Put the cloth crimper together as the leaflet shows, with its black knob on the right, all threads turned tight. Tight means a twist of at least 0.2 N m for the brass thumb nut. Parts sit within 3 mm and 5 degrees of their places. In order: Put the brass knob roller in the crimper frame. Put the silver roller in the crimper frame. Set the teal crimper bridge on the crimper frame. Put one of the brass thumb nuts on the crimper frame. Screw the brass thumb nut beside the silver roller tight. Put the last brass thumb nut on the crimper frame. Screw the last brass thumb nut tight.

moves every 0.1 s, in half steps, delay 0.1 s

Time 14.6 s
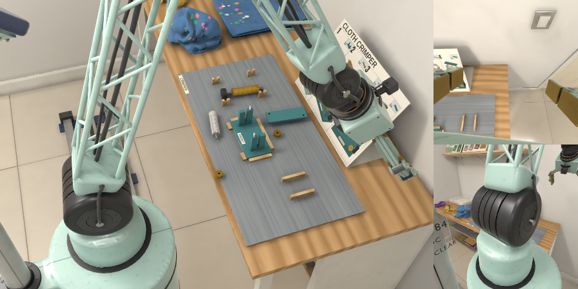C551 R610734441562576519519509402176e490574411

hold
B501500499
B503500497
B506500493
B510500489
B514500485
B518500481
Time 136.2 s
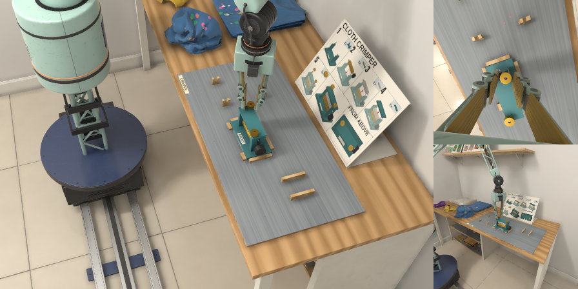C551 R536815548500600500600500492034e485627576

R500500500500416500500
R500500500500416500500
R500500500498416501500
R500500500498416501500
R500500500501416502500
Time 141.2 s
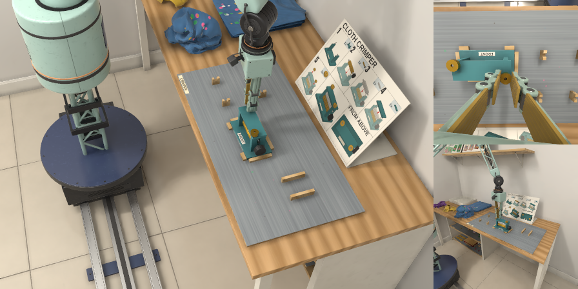C551 R536815549500600500490500599024e485627576

R500498500500584500500
R500498500500584500500
R500498500499584498500
R500498500499584498500
R500498500500584500500
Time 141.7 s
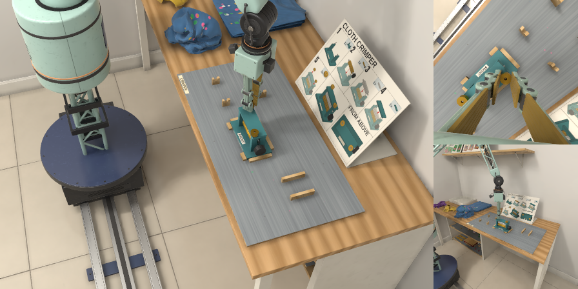C551 R536815549500600499561500579024e485627576

R500498500500582500500
R500498500500584500500
R500498500500584500500
R500498500502584499500
R500498500502584499500
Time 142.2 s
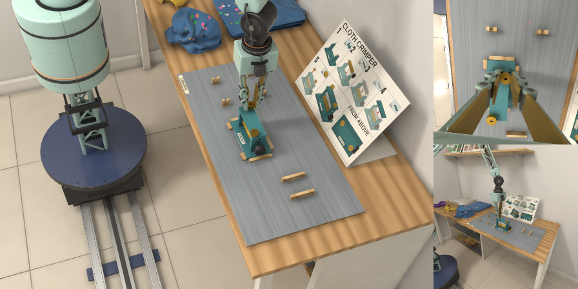C551 R536815549500600499599500517024e485627576

R500498500500584500500
R500498500499584498500
R500498500499584498500
R500498500502584499500
R500498500500586500500
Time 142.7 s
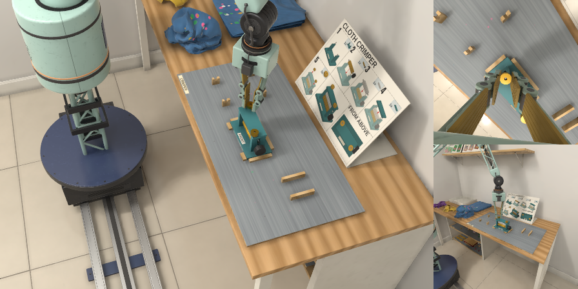C551 R536815549500600499583500445024e485628576

R500498500499586498500
R500498500499586498500
R500498500501588497500
R500498500500588500500
R500498500500588500500
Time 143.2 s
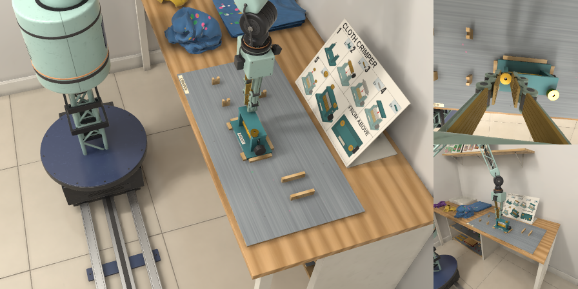C551 R536815549500600500520500402024e485627576

R500498500500586500500
R500498500499566498500
R500498500500532500500
hold
hold
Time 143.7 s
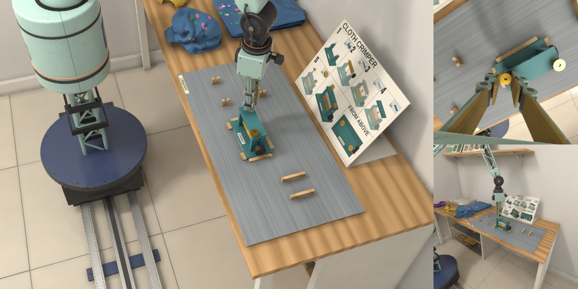C551 R536815549500600500468500405024e485628576

R500498500500498500510
R500498500500496500500
R500498500500492500500
R500500500500482500500
R500502500500456500500
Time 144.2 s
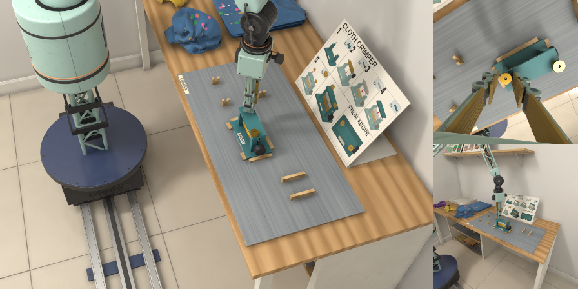C551 R536815549500600500472500404034e485627576

R500500500500432500500
R500500500500418500500
R500500500500416500500
R500500500500416500500
R500500500500416500500
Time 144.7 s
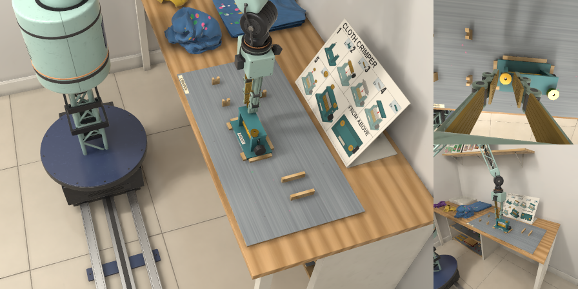C551 R536815549500600500534500406034e485627576

R500500500500416500500
R500500500500416500500
R500500500500416500500
R500498500500416500500
R500500500500416500500
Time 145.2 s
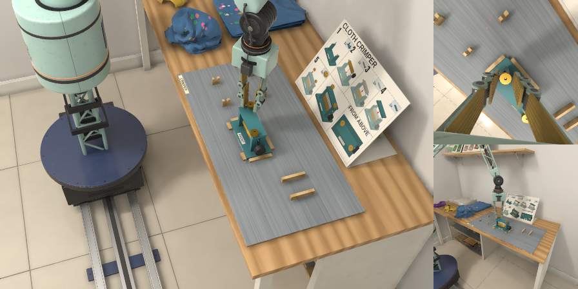C551 R536815549500600500589499455034e485627576

R500500500500416500500
R500500500500416500500
R500500500498416501500
R500500500498416501500
R500500500501416502500
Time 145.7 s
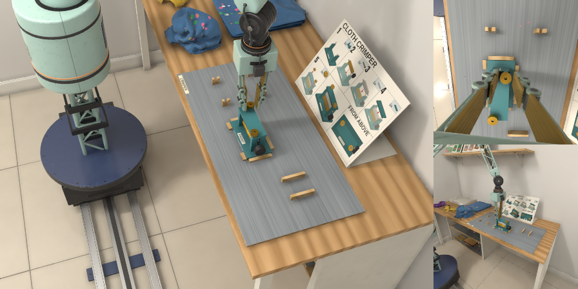C551 R536815549501600499596500528034e485627576

R500500500501416502500
R500500500500416500500
R500500500500416500500
R500500500500416500500
R500500500500416500500
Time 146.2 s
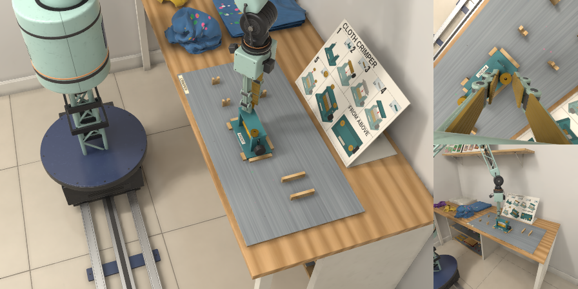C551 R536815549500600500550500586034e485627576

R500500500500416500500
R500500500500416500500
R500500500500418500500
R500500500500418500500
R500500500500416500500
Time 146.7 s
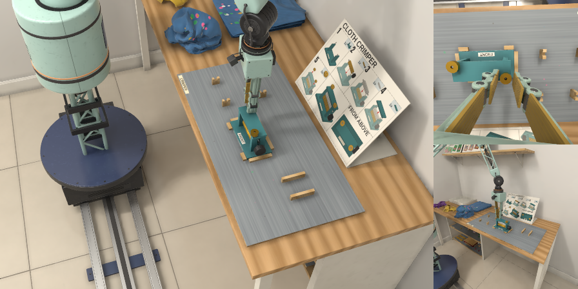C551 R536815549500600500478500598034e485627576

R500500500500416500500
R500500500500416500500
R500500500500416500500
R500500500500416500500
R500500500500416500500
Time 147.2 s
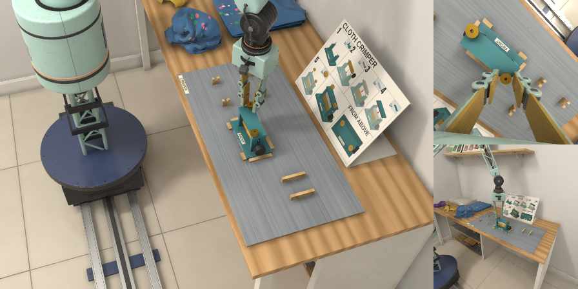C551 R536815549500600500417500556034e485628576

R500500500500416500500
R500500500500416500500
R500500500500416500500
R500500500499416498500
R500500500499416498500
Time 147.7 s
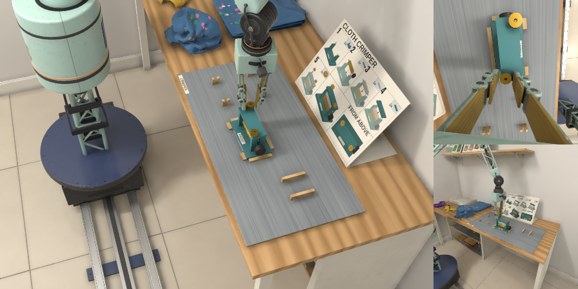C551 R536815549500600500401500483034e485628576

R500500500500418500500
R500500500500418500500
R500500500500422500500
R500500500500448500500
hold
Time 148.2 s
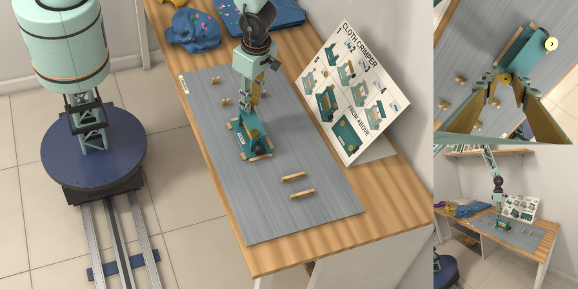C551 R536815549501600500437500423034e485627576

R500500500
hold
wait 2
R500500500500502500466
hold
R500500500500508500500
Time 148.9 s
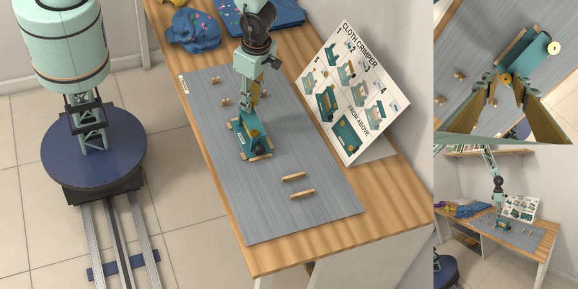C551 R536815549500600500439500421034e485627576

R500500500500518500500
R500500500498544501500
R500500500500568500500
R500500500500582500500
R500500500500584500500
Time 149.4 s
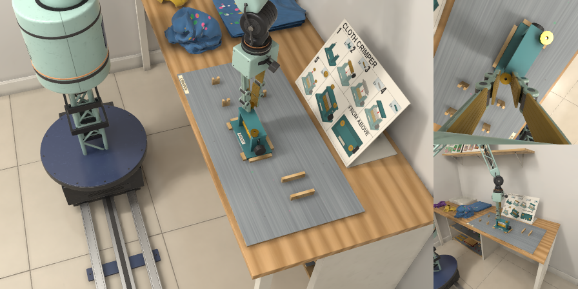C551 R536815549500600500419500442025e485627576

R500500500500584500500
R500500500500584500500
R500500500500584500500
R500500500500584500500
R500500500500584500500
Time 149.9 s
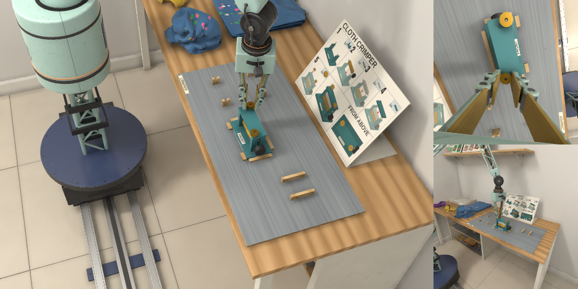C551 R536815549500600499401500514025e485628576

R500500500500584500500
R500500500499586498500
R500500500499584498500
R500500500500584500500
R500498500500584500500
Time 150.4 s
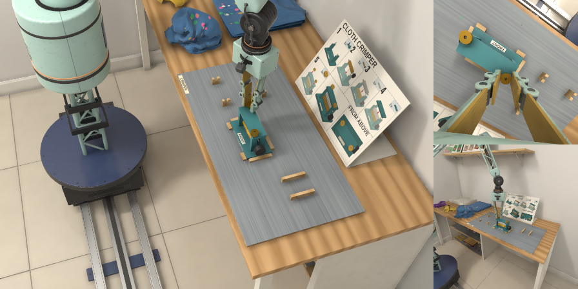C551 R536815549500600499437501578025e485627576

R500498500500584500500
R500498500499584498500
R500498500500584500500
R500498500500584500500
R500498500500586500500
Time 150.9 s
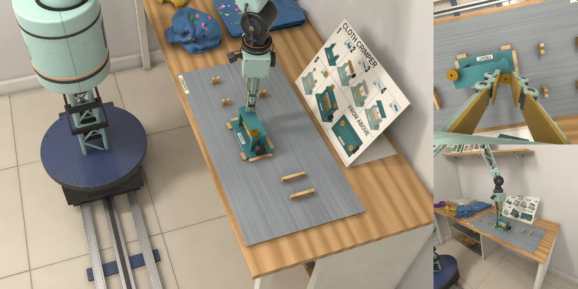C551 R536815549499600499508501600025e485628576

R500498500499588498500
R500498500499588498500
R500498500499586498500
R500498500500586500500
R500498500502588499500
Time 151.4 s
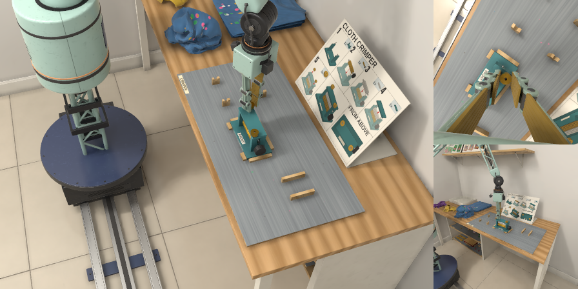C551 R536815549500600499575501566025e485628576

R500498500502588499500
R500498500500588500500
R500498500498588501500
R500498500500588500500
R500498500501588497500
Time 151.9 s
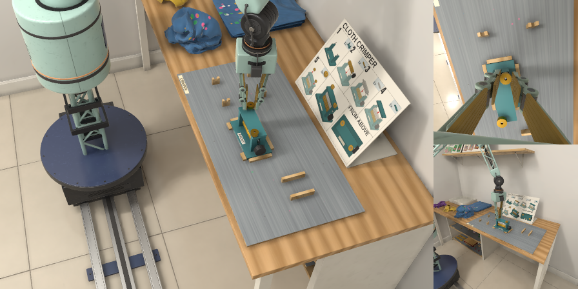C551 R536815549499600500600501493025e485628576

R499498498501588497500
R500498500498586501500
R500498500498584501500
R500498500500584500500
R500498500501586497500
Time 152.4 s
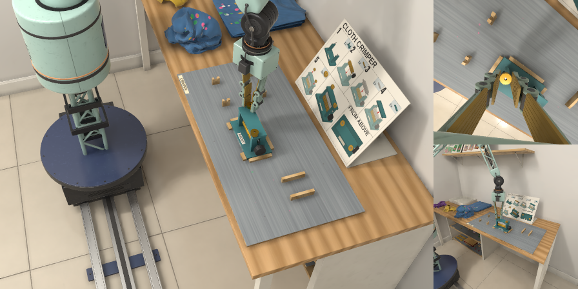C551 R536815549499600499567500425025e485628576

R500498500500586500500
R500498500500584500500
R500498500500584500500
R500498500501586497500
R500498500500566500500
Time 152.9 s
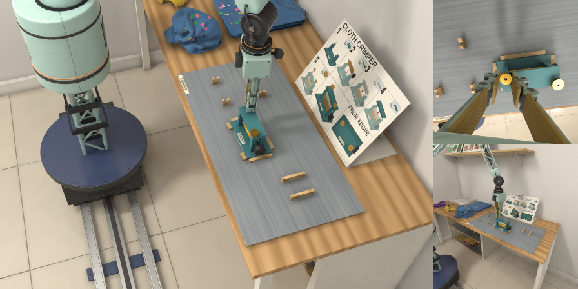C551 R536816549500600500497500400025e485628576

R500498500500534500500
hold
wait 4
R500496500
hold
hold
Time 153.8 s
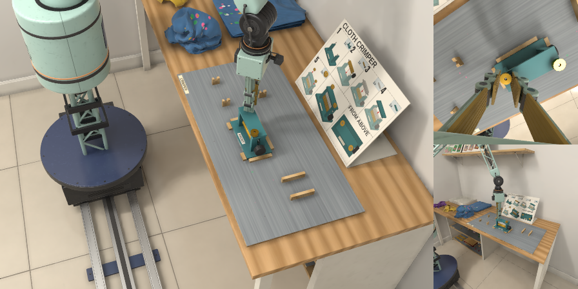C551 R536816549500600500467500406025e485628576

R500496500500498500510
R500496500500496500508
R500496500500492500500
R500498500500482500500
R500500500500456500500
R500500500501430502500
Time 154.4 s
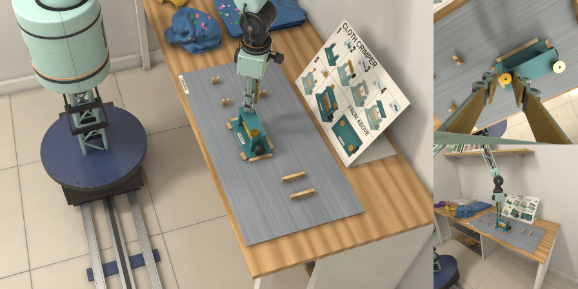C551 R536815549500600500473500404034e485627576

R500500500501418502500
R500502500500416500500
R500500500500414500500
R500500500500414500500
R500500500500414500500
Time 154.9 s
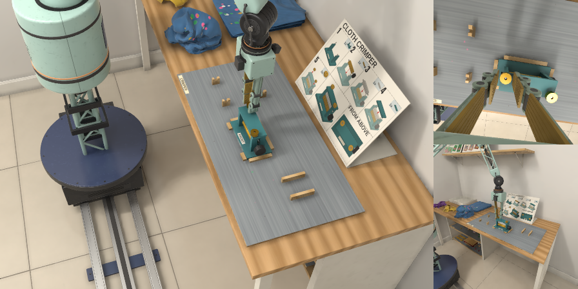C551 R536815549500600500548500412034e485627576

R500500500500414500500
R500498500500414500500
R500500500500414500500
R500500500500416500500
R500500500500416500500
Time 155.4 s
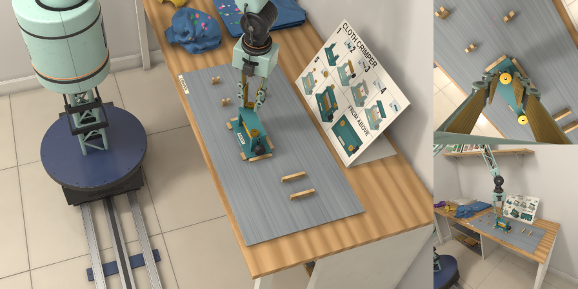C551 R536815549500600500593500463034e485627576

R500500500500414500500
R500500500500414500500
R500500500500414500500
R500500500500416500500
R500500500500416500500
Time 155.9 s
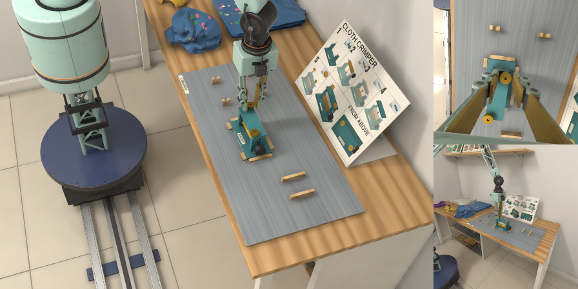C551 R536815549500600500592500538034e485627576

R500500500500414500500
R500500500500414500500
R500500500500414500500
R500500500500416500500
R500500500498416501500
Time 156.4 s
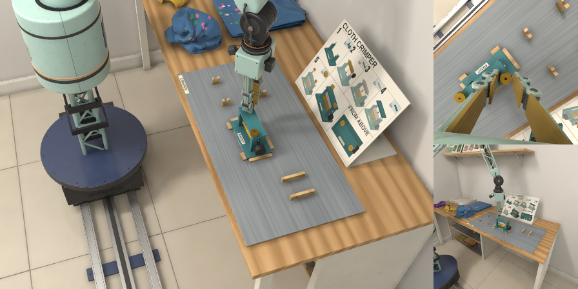C551 R536815549500600500540500592034e485627576

R500500500498414501500
R500500500500414500500
R500500500500414500500
R500500500500420500500
R500500500500450500500
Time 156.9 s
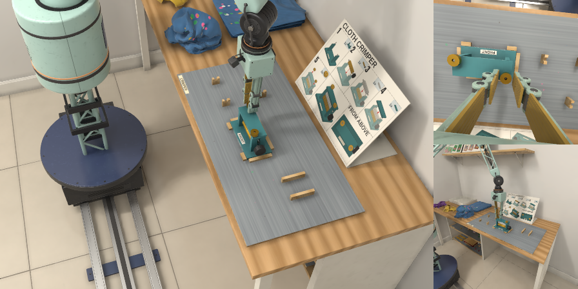C551 R536815548500600500465500594034e485627576

R500500500500480500500
hold
hold
hold
hold
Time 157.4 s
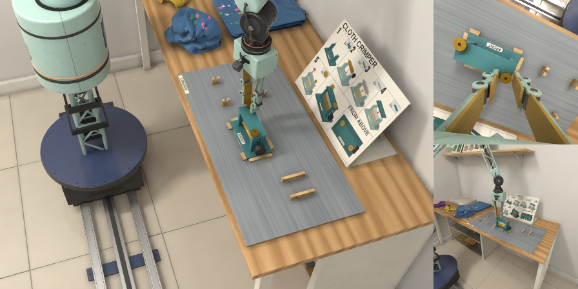C551 R536815549500600500445500583034e485627576

hold
R499502498
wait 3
R500500500500502500466
hold
R500500500500508500500
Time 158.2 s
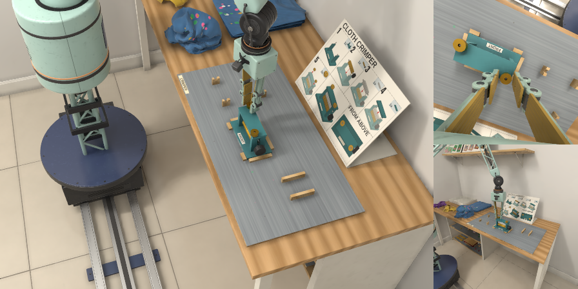C551 R536815548500600500445500584030e485627576

R502500499500518500500
R500500500500544500500
R500498500500568500500
R500498500500582500500
R500498500500584500500
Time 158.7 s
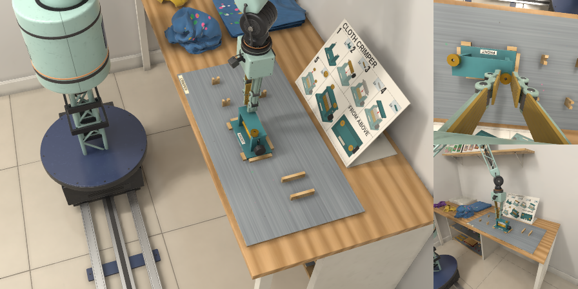C551 R535815549500600500479500598025e485628576

R500498500500584500500
R500498500500584500500
R500498500500584500500
R500498500500584500500
R500498500500586500500
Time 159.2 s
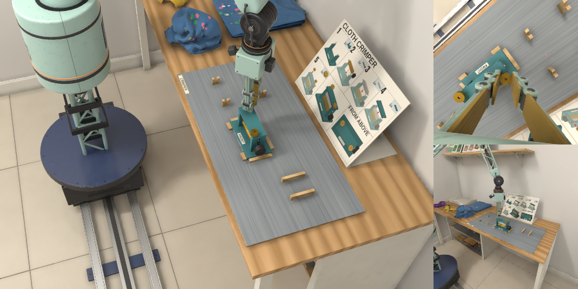C551 R535815549500600500552500586025e485628576

R500498500500588500500
R500498500500588500500
R500498500500588500500
R500498500500588500500
R500498500500588500500
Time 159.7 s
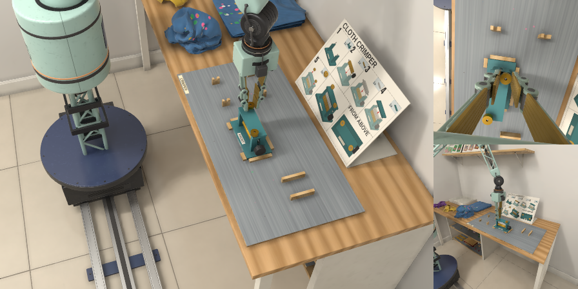C551 R536815549499600500597501525026e485628576

R500498500500588500500
R500496500500588500500
R500496500500566500500
R500496500500532500500
hold
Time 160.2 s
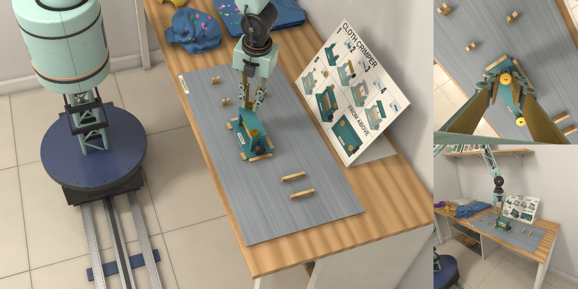C551 R536816549499600500591501458024e485628576

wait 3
R500494500
R500492500
hold
hold
R500492500498536501500
R500492500498570501500
R499492503500586500500
R499492503500586500500
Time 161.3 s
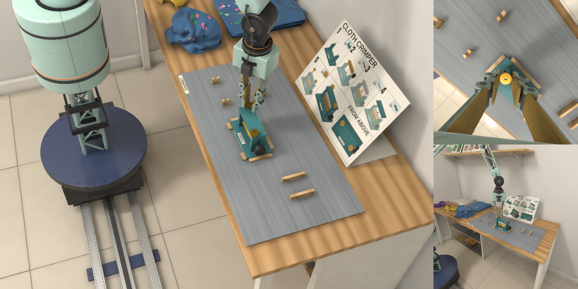C551 R536816549499600500579500438026e485628576

R498492501500570500500
R500492500500538500500
hold
hold
R499492498500500500522
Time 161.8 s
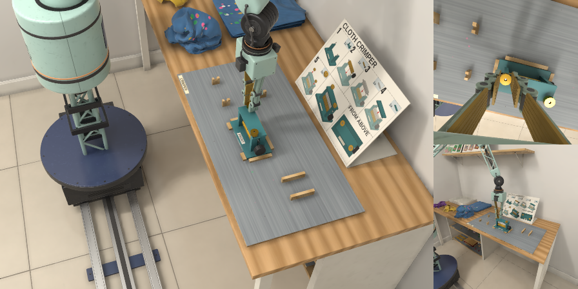C551 R536816549499600500542501409024e485628576

hold
hold
hold
hold
hold
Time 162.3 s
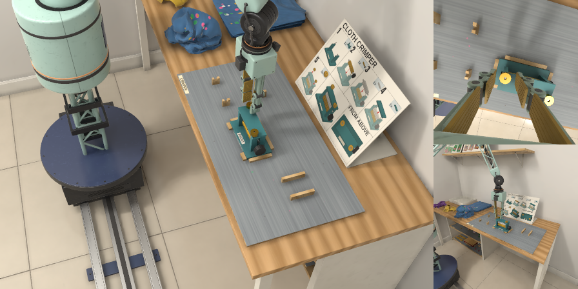C551 R536814549500600500542501409046e485627576

hold
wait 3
R500504500
hold
hold
R498500501
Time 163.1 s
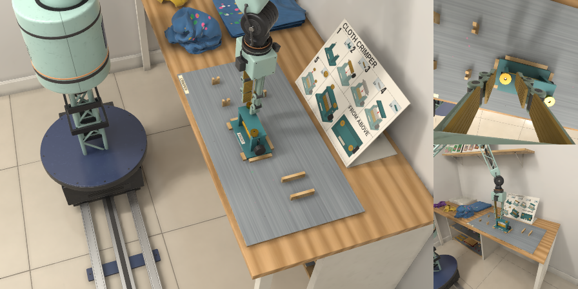C551 R536815549499600500542501409046e485628576

hold
R500500500500500500524
R502496499
R500488500
R500470500
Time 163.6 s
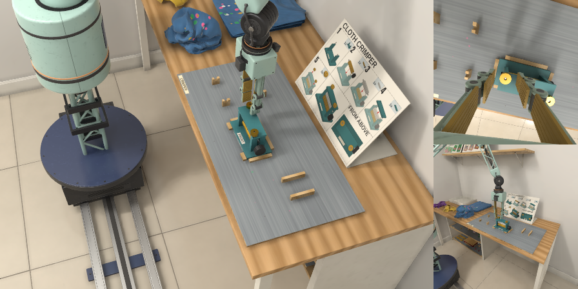C551 R536815549499600500542501409058e485628576

R498448501
R493420504
R483398511
R467392519
R454402524
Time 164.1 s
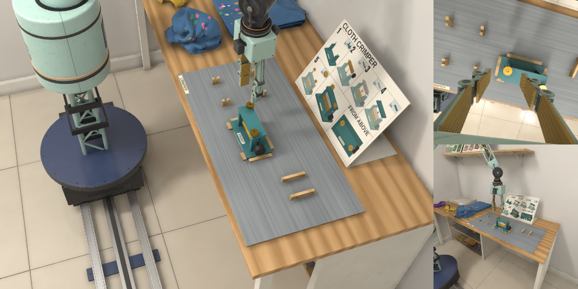C551 R533796550500600500542500409070e476616580

R446430527
R446452527
R456478521
R471494514
R485502507
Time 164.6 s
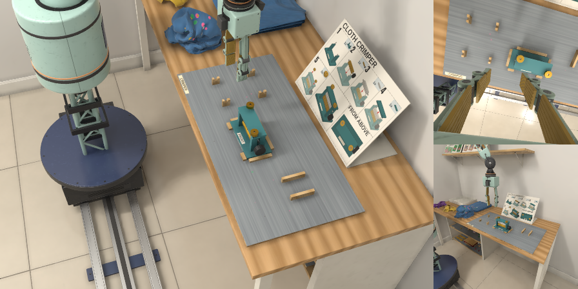C551 R521782556501600500542499409070e461601588

hold
hold
hold
hold
hold
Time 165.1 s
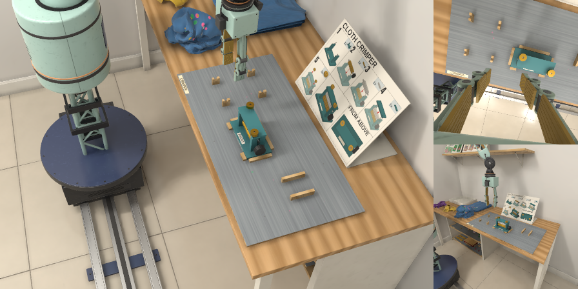C551 R520783557500600500542501409070e461601588

hold
hold
hold
hold
hold
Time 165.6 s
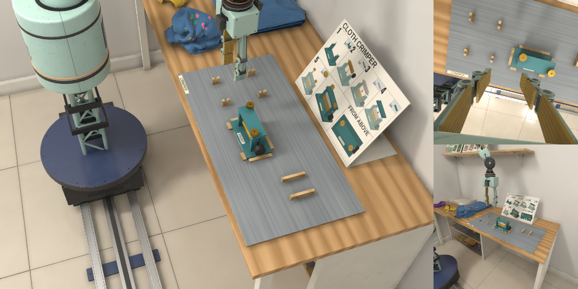C551 R520783557499600501542501409070e461601588

hold
hold
hold
hold
hold
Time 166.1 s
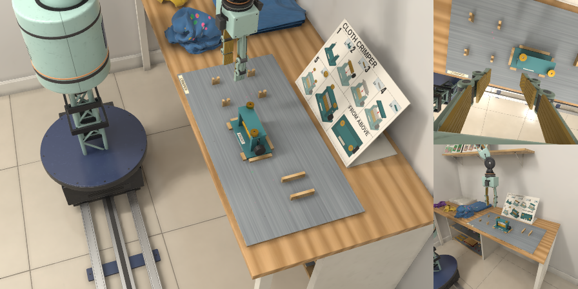C551 R520783557499600501542501409070e461601588

done
